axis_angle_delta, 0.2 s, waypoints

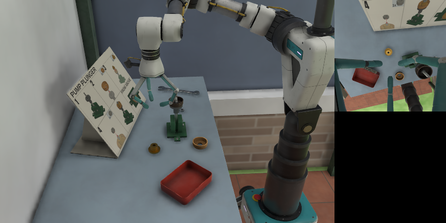R 569 10 999, 0 0 -100, -79 -61 0, 46, tips 0 -29 168, 26 15 168, -25 15 167. Camera 612 975 1625, -8 -83 -55, -99 11 -3

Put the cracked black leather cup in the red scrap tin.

position: -3.7 -4.2 3.9; rotation: -0.43 0.87 0.23 0.4; thumb: 0.0 0.0 0.0; index: 0.0 0.0 0.0; middle: 0.0 0.0 0.0
